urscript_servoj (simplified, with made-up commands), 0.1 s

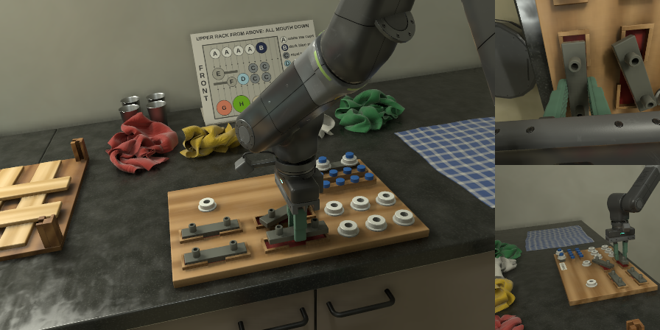R joints -39 46 83 0 50 116, 508 281 908, 0 0 -100, 97 23 0, 25. Torso joints 486. Base. Camera -99 319 1375, 88 6 -48, 3 -100 -8
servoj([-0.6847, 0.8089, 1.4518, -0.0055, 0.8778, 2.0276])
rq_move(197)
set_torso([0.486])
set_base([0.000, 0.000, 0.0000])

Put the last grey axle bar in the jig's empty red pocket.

servoj([-0.6849, 0.8135, 1.4504, -0.0056, 0.8752, 2.0264])
rq_move(255)
set_base([0.000, 0.000, 0.0006])
